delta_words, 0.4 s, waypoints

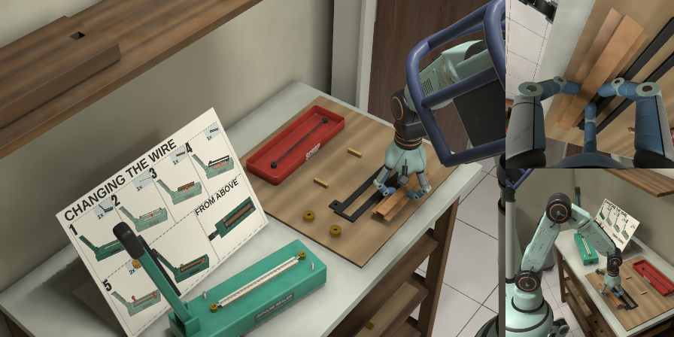R 291 1180 1216, -1 100 0, -75 -1 66, 28, tips 0 -24 133, 18 11 131, -18 11 131. Base. Camera 1214, -3 67 74, 100 4 0

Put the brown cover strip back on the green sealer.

R left 15 up 36 near 11 tipaway 0 close 15t500503499i499499499m501498500 B500500500
